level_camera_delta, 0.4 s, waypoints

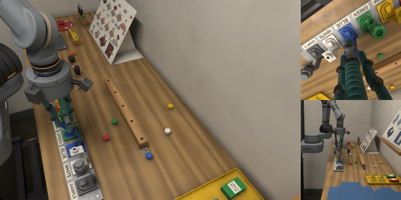R -234 517 436, 0 100 1, -62 -1 79, 30. Base. Camera 672, 3 69 73, 100 -4 0

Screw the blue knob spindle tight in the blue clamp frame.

R500500499499600500510 B500500500
